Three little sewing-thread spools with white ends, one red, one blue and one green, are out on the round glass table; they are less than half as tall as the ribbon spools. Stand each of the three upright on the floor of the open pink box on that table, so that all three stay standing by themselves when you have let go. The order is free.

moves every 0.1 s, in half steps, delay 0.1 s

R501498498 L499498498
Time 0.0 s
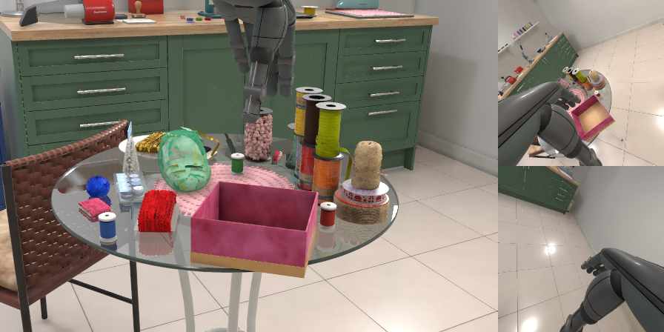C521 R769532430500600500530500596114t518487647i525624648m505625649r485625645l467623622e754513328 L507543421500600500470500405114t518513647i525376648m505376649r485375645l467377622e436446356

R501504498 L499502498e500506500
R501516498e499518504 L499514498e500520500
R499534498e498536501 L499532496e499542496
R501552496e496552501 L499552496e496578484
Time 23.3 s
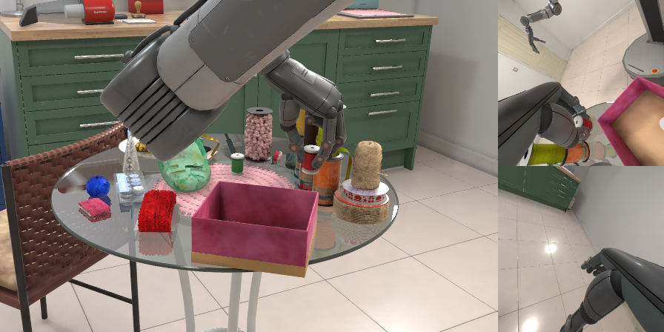C521 R769552430500600500530500596114t518487647i525624648m505625649r485625645l467623622e754533328 L526580475507597524404501527008t518458648i528432650m508433649r488450567l474450561e474537392

L421502461499452498500
L422504459499452498500
L428508460497456497500
L435508464499458498500
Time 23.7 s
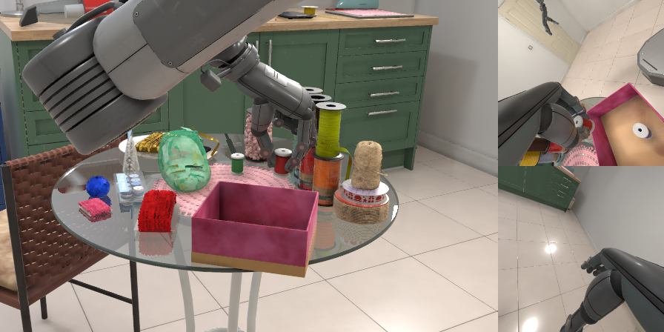C521 R769552430500600500530500596114t518487647i525624648m505625649r485625645l467623622e754533328 L513581469502597524400502500008t518458648i528432650m508433649r488450567l474450561e460530379

L446512471499464498500
L455514476499470498500
L470518482498478499500
L479518486500484500500
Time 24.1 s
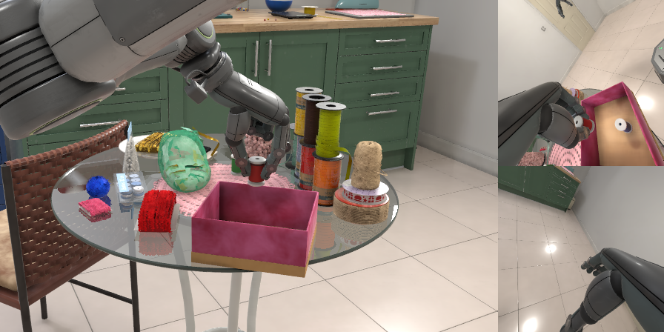C521 R769552430500600500530500596114t518487647i525624648m505625649r485625645l467623622e754533328 L505583464499597523402503480008t518458648i528432650m508433649r488450567l474450561e454525371

L490514491
L495508495
hold
L499500498
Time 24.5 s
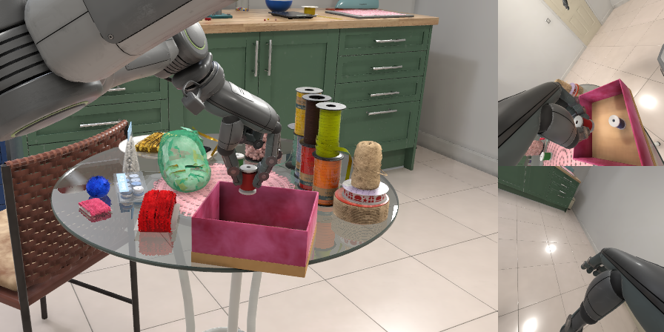C521 R769552430500600500530500596114t518487647i525624648m505625649r485625645l467623622e754533328 L503585463498597523403503475008t518458648i528432650m508433649r488450567l474450561e454526369

hold
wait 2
L502512499
L502528499
L504548499
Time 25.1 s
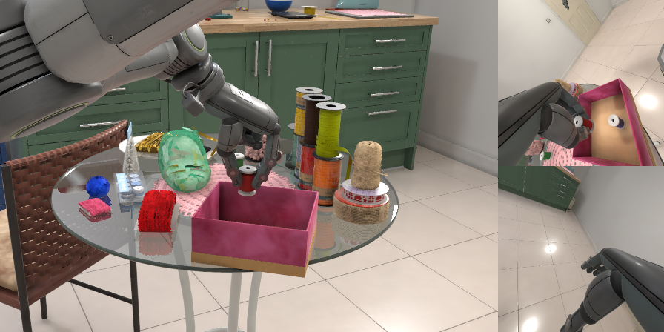C521 R769552430500600500530500596114t518487647i525624648m505625649r485625645l467623622e754533328 L502587463497597523403503475008t518458648i528432650m508433649r488450567l474450561e454527368

L502564499
L502570499
L501570498
L501560498
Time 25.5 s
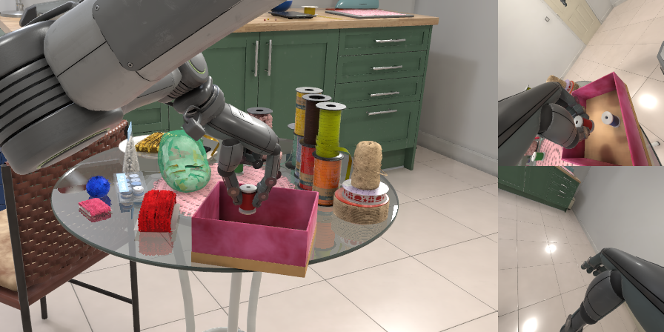C521 R769552430500600500530500596114t518487647i525624648m505625649r485625645l467623622e754533328 L503595464498597523403503475008t518458648i528432650m508433649r488450567l474450561e458533368

L501550498
L501536496
L501524496
L501512498
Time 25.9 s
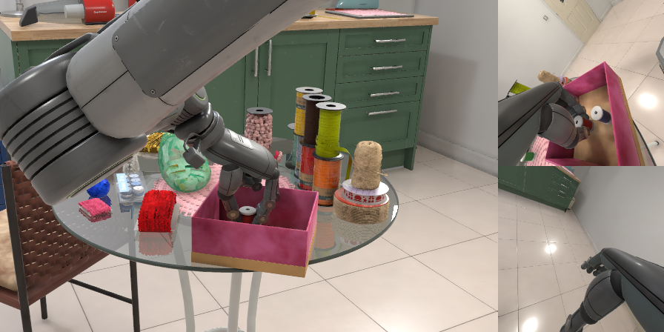C521 R769552430500600500530500596114t518487647i525624648m505625649r485625645l467623622e754533328 L503605463498597523403503475008t518458648i528432650m508433649r488450567l474450561e463540367

L501506498
hold
L501500498
hold
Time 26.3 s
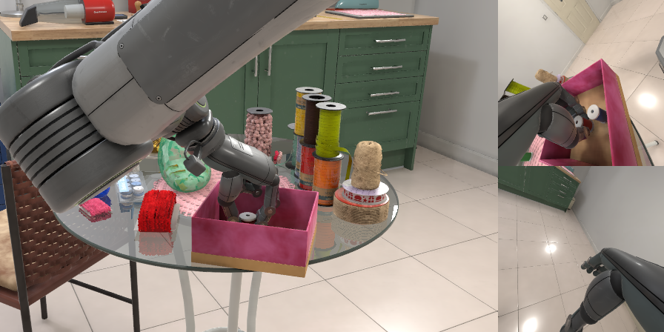C521 R769552430500600500530500596114t518487647i525624648m505625649r485625645l467623622e754533328 L503607463497597523403503475008t518458648i528432650m508433649r488450567l474450561e464540367

hold
L501496498t500495499i499503499m500503499
Lt500499500i500501500m500501500
L501494498t500501500i500499500m500499500
L499494498i500499500
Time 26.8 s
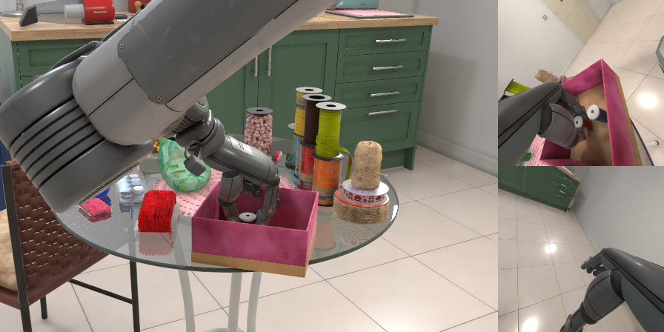C521 R769552430500600500530500596114t518487647i525624648m505625649r485625645l467623622e754533328 L503606463497597523403503475011t518460648i529431650m508432650r488450567l474450561e464540367

L499494498i500499500m500499500
L499492498t500501500i500499500m500499500
L501490498t500505500i500494500m500494500r500500501l500500501
L501486498t500508499i500491499m500490499r500502505l500501502
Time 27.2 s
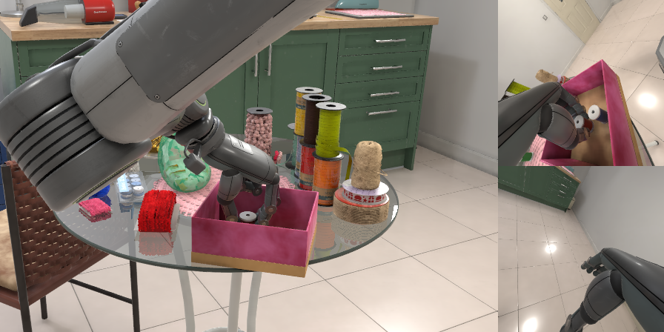C521 R769552430500600500530500596114t518487647i525624648m505625649r485625645l467623622e754533328 L503605463497597523403503475015t517462648i529429650m508430650r488450567l474450561e463540367

L500476500t500510500i500490500m500489500r500501504l501502506
L499460502500498500500t500510500i500490500m500489500r500502508l501501504
L498440508500492500500t500506500r500501506l501502505
L498426516501486498500t500502500m500497500r500501505l501501504
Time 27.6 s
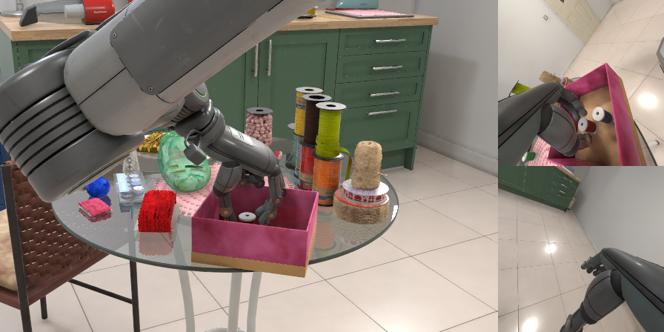C521 R769552430500600500530500596114t518487647i525624648m505625649r485625645l467623622e754533328 L503600464497597523404503474040t517473648i529416649m508416649r488452576l474452567e461537368

L496424530503476497500l501502503
L495432544503468497500r500500502l500500502
L494444562503462495500l500500502
L494454579503458495500
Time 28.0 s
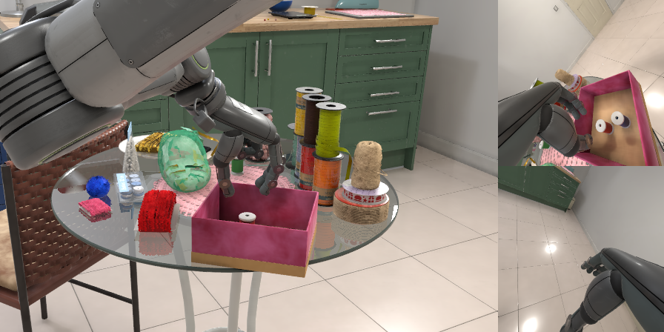C521 R769552430500600500530500596114t518487647i525624648m505625649r485625645l467623622e754533328 L502590469495597523408505462041t517474648i529415649m508415649r488453578l474454570e458532369

L494464594505454495500
L493474604505452495500
L494486610505452497500
L497492613505452497500
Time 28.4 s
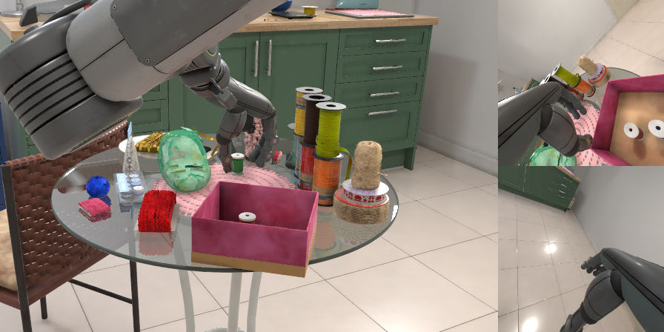C521 R769552430500600500530500596114t518487647i525624648m505625649r485625645l467623622e754533328 L500585487492597523423508437041t517474648i529415649m508415649r488452579l474454571e462533379

L499500614505452497500
L498504615507452496500
L498508617507452496500
L499512620507452498500
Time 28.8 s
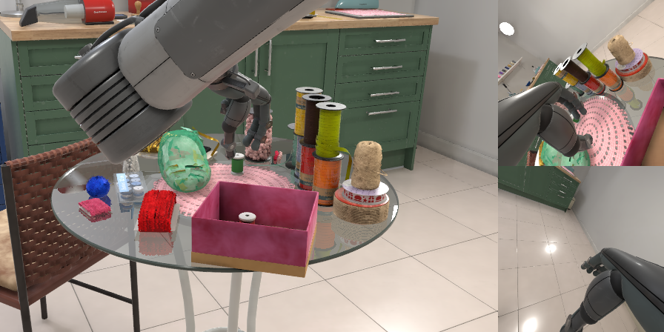C521 R769552430500600500530500596114t518487647i525624648m505625649r485625645l467623622e754533328 L500585503489597522439511421041t517474648i529415649m508415649r488452579l474454571e470536388

L499514620507452498500
L500518618505452497500
L500518610505454497500
L501520599504456499500
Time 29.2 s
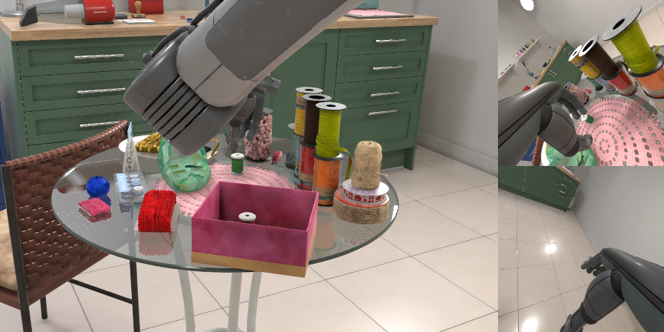C521 R769552430500600500530500596114t518487647i525624648m505625649r485625645l467623622e754533328 L499588525486597521466515407041t517474648i529415649m508415649r488452579l474454571e488538406

L501520581504462499500
L503522565504468499500
L503522544504476501500
L503524528504484501500
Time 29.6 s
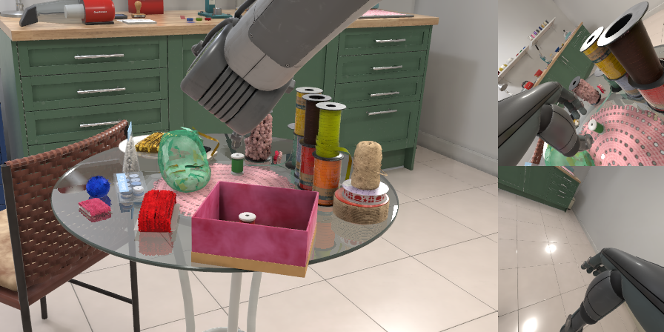C521 R770552430500600500530500596114t518487647i525624648m505625649r485625645l467623622e754533328 L499592537483597519484517403041t517474648i529415649m508415649r488452579l474454571e500536417

L501518513
hold
hold
L501500498
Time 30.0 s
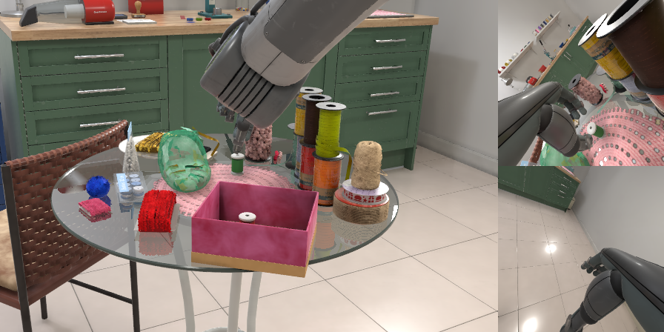C521 R769552430500600500530500596114t518487647i525624648m505625649r485625645l467623622e754533328 L499594539482596519488517402041t517474648i529415649m508415649r488452579l474454571e503535419

hold
hold
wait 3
L499496496
hold
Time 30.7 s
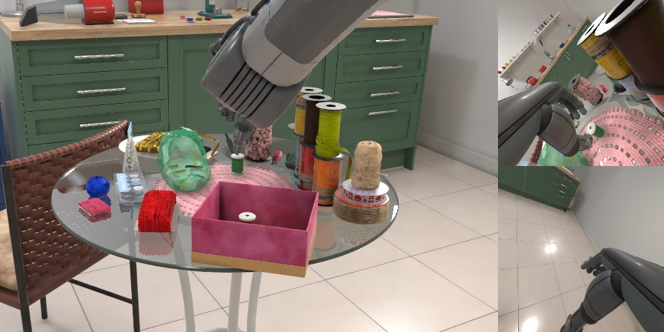C521 R769552430500600500530500596114t518487647i525624648m505625649r485625645l467623622e754533328 L499595539482596520488518402041t517474648i529415649m508415649r488452579l474454571e503535419

hold
hold
L496512501
L492526506499500502500
L494544507
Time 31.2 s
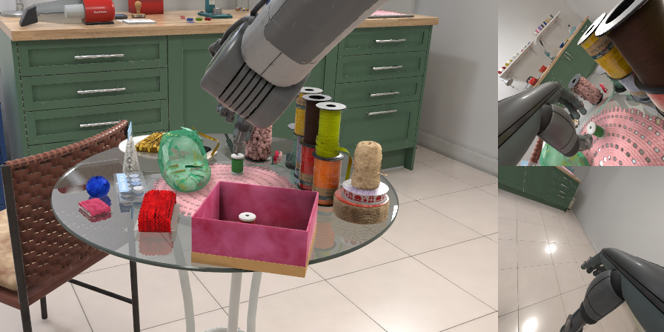C521 R769552430500600500530500596114t518487647i525624648m505625649r485625645l467623622e754533328 L498596539482596520488518402041t517474648i529415649m508415649r488452579l474454571e504535420

L497550503
L499546498
L499534498
L499520496
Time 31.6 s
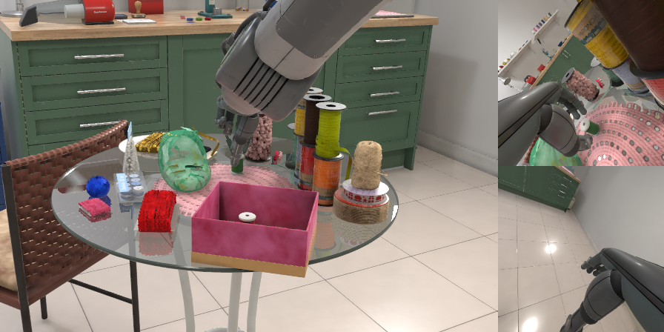C521 R769552430500600500530500596114t518487647i525624648m505625649r485625645l467623622e754533328 L498603540481596519488517402041t517474648i529415649m508415649r488452579l474454571e509533423

L499510496
hold
hold
hold
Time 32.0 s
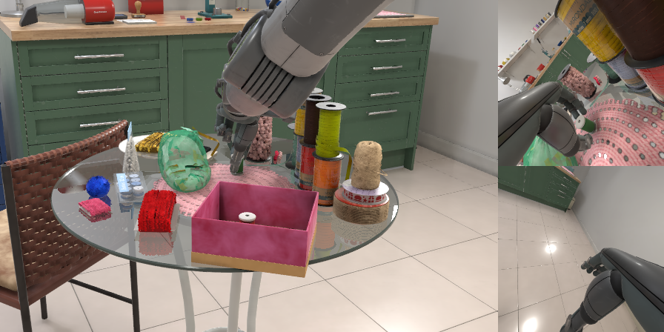C521 R769552430500600500530500596114t518487647i525624648m505625649r485625645l467623622e754533328 L498606540481596519488517402041t517474648i529415649m508415649r488452579l474454571e510533424

hold
hold
L501496496
hold
L503496497
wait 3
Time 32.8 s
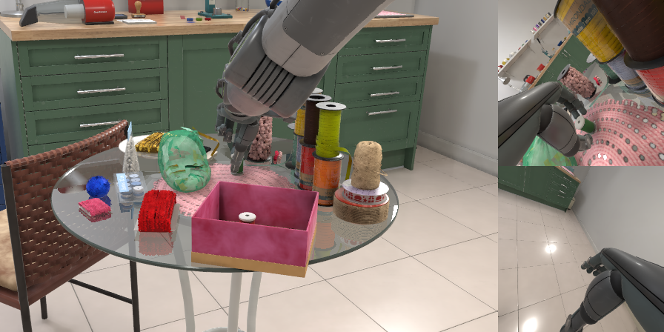C521 R769552430500600500530500596114t518487647i525624648m505625649r485625645l467623622e754533328 L498606540481596519488517402041t517474648i529415649m508415649r488452579l474454571e510533424

L501498496t500498500i500503500m500502500
L503500497t500495500i500506500m500506500
L503502497t500495500i500506500
Lt500495500i500506500m500506500
L501502496t500496500i500506500m500506500
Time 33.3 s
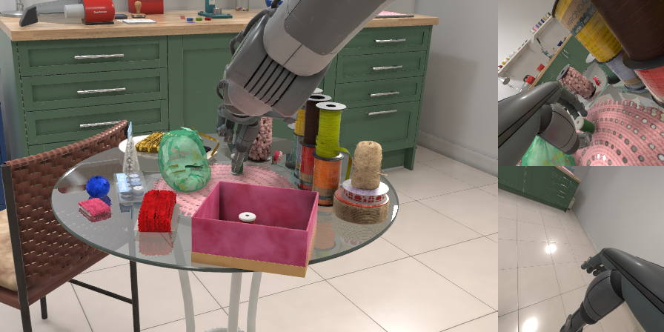C521 R769552430500600500530500596114t518487647i525624648m505625649r485625645l467623622e754533328 L498606541481596519488517402028t518468648i529422650m508422649r488452579l474454571e511533424

Lt500496500i500506500m500506500
L501500496t500495500i500506500m500506500
Lt500495500i500506500m500506500
Lt500495500i500507500m500506500
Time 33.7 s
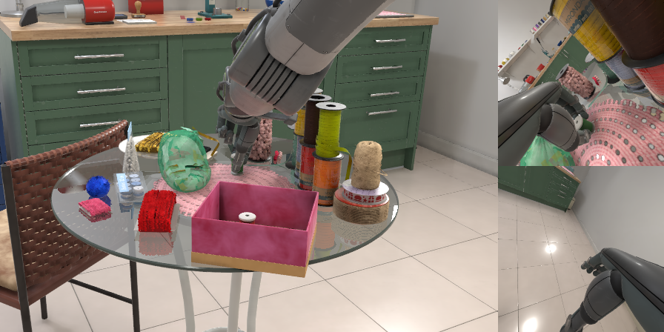C521 R769552430500600500530500596114t518487647i525624648m505625649r485625645l467623622e754533328 L498607541481596519488517402015t518462648i529430650m508430650r488452579l474454571e511532425

Lt500495500i500507500m500506500
L500494494t500500499i500507499m500501499
L500492494t500496499i499502499m500503499r500500499
L498482493t501490497i499502498m500504497r500499497l501500498
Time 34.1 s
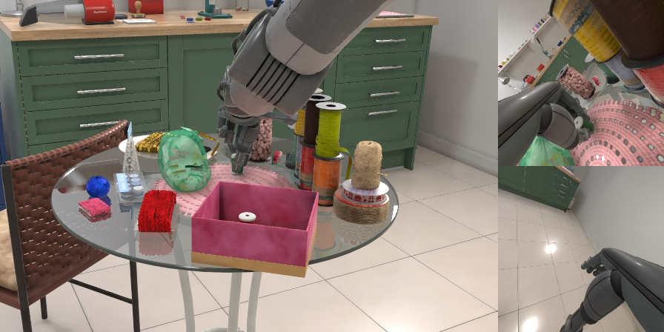C521 R770552430500600500530500596114t518487647i525624648m505625649r485625645l467623622e754533328 L498607540481596519488517402010t518462648i529436650m508433649r488452579l474454571e511533424

L500466494r500500496l501500497
L497444487i499503499r500500496
L496426476501498498500m499504499r500500497l501499497
L493422457498498499500r500500497l501499497
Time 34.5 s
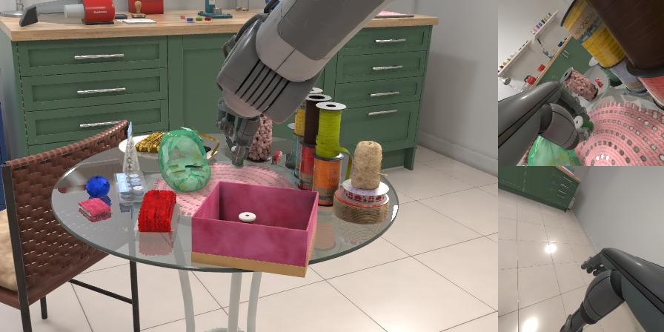C521 R770552430500600500530500596114t518487647i525624648m505625649r485625645l467623622e754533328 L498600539481596519488517402009t518460648i529434649m508432649r488452574l475453567e506535420

L494424438499496498500i499504498r500499497l501499497
L498434421496496499500t501490497i499505498m500505498r500499497l500500497
L505442404497494497500t501489497r500499497l500500497
L511452389495494497500r500499497
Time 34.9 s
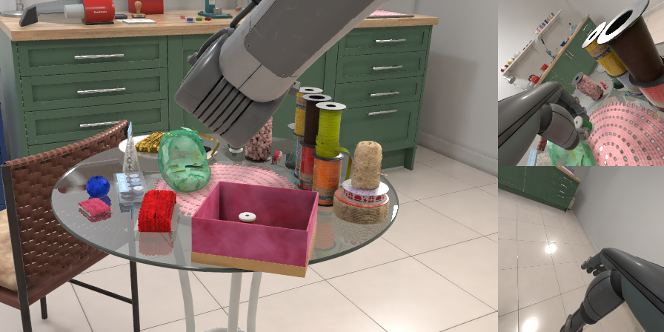C521 R769552430500600500530500596114t518487647i525624648m505625649r485625645l467623622e754533328 L498589528481597518490516402008t518460648i529435649m508433649r488451570l475452563e494540408

L518462377495492497500r500499497l500499498
L525470366494492498500
L531476361494492498500
L535482360494492498500r499498499l500499499
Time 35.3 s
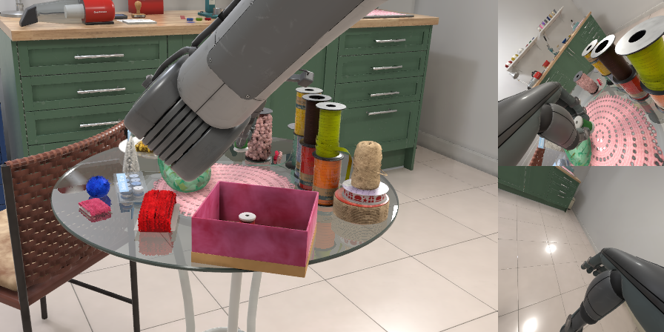C521 R769552430500600500530500596114t518487647i525624648m505625649r485625645l467623622e754533328 L501583508481597515495515401008t518460648i529434649m508433649r488451568l474451561e483545393

L535486360493492496500
L537490361493492496500
L537492361493492496500
L537496361
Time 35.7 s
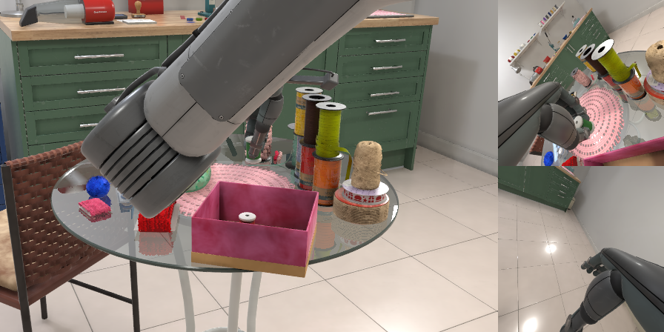C521 R769552430500600500530500596114t518487647i525624648m505625649r485625645l467623622e754533328 L506582489482598513499513401008t518460648i529434649m508433649r488449567l474451561e478548382

L537500367494494498500
L535504377494494498500
L530508394
L523514413494496498500
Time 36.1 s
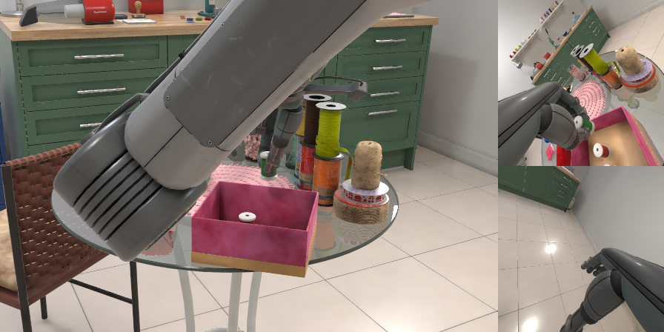C521 R769552430500600500530500596114t518487647i525624648m505625649r485625645l467623622e754533328 L512582468482598510502511401008t518460648i529434649m508433649r488449567l474451561e475552368

L516518438
L510518461
L505514481
L503508490
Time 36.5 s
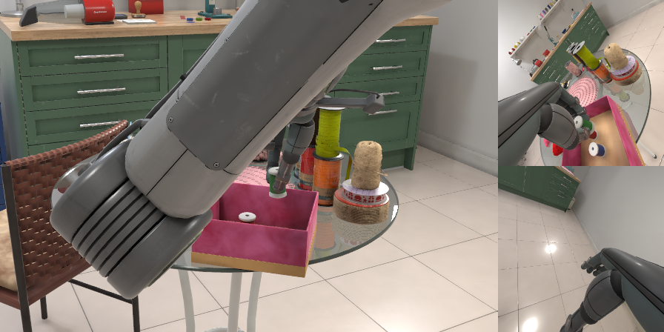C521 R770552430500600500530500596114t518487647i525624648m505625649r485625645l467623622e754533328 L515585458483598508504509400008t518460648i529434649m508433649r488449567l474451561e478556359

hold
hold
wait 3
L498500499
L498502501
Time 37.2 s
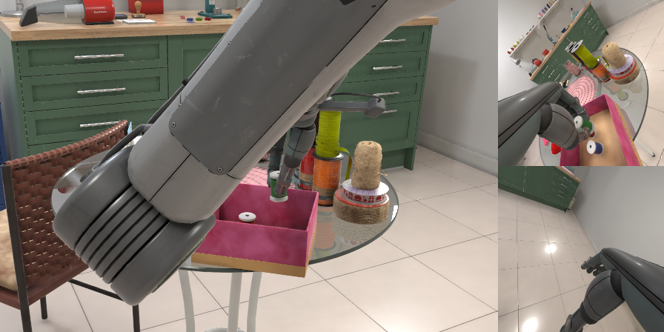C521 R770552430500600500530500596114t518487647i525624648m505625649r485625645l467623622e754533328 L515585457483598508504508400008t518460648i529434649m508433649r488449567l474451561e478557358

hold
hold
hold
L501512498
L501528498502502501500
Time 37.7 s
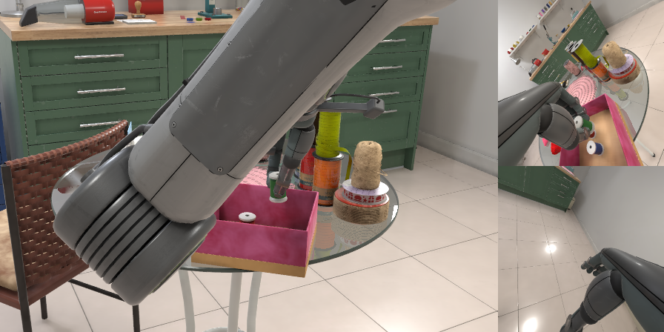C521 R770552430500600500530500596114t518487647i525624648m505625649r485625645l467623622e754533328 L515586458483598508504508400008t518460648i529434649m508433649r488449567l474451561e478557358

L501550498
L501566498
L501572498
L501570498
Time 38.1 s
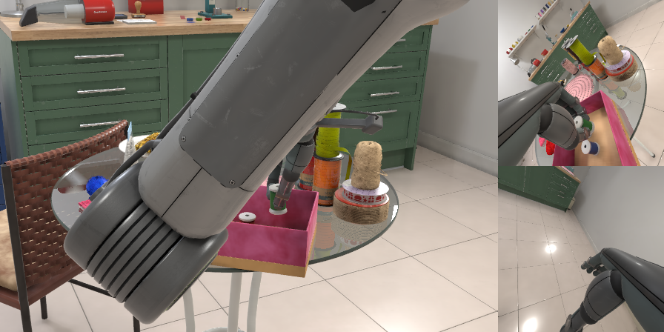C521 R770552430500600500530500596114t518487647i525624648m505625649r485625645l467623622e754533328 L515592458482598508503509400008t518460648i529434649m508433649r488449567l474451561e481560355

L499562498
L499552498t500489497m499506497
L499538498
L499526498
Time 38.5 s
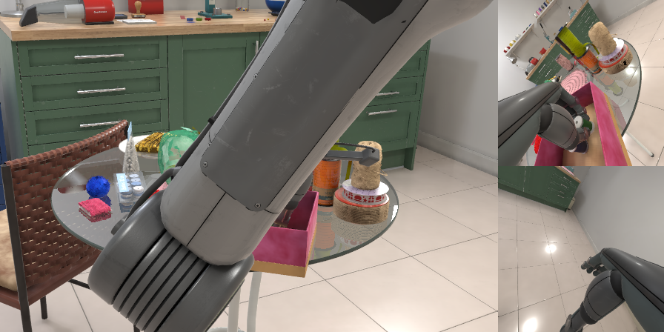C521 R770552430500600500530500596114t518487647i525624648m505625649r485625645l467623622e754533328 L515603458483598508503509400008t518460648i529434649m507433649r488449567l474451561e487564351

L501514498
hold
hold
hold
